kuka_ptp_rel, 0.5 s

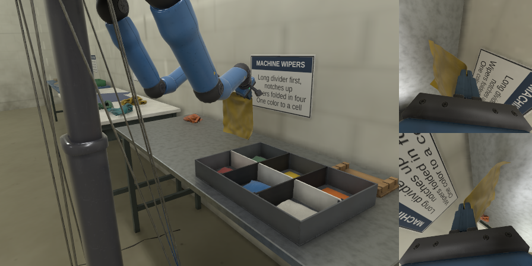R joints -31 33 68 8 -48 -74, 689 180 266, 62 50 -60, -69 1 -72, 2. L joints 26 25 85 27 -72 -118, 687 400 266, 71 -14 -69, 70 0 72, 2. Torso joints 815. Base. Camera -247 -909 512, 49 82 -29, 85 -52 -5

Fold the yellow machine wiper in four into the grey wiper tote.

R: PTP_REL {A1 -2.39, A2 -3.92, A3 0.16, A4 -2.17, A5 3.74, A6 2.65}
R: GRIP(0.0)
L: PTP_REL {A1 2.43, A2 -4.62, A3 0.35, A4 2.10, A5 2.42, A6 -4.16}
L: GRIP(0.5)
